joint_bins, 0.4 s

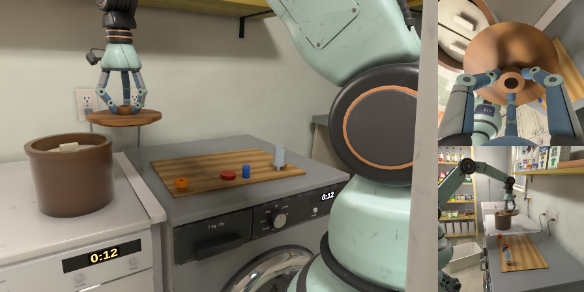R joints 5 28 75 0 69 97, 559 -52 217, 0 -1 -100, -22 -98 1, 38, tips 0 -26 146, 24 13 146, -23 14 146. Torso joints 279. Base. Camera -49 359 328, 58 -77 -28, -79 -61 2

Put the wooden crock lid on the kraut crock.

95 139 106 123 139 162 42 128 128 128 128 128 128 128 128 128 128 128 128 128
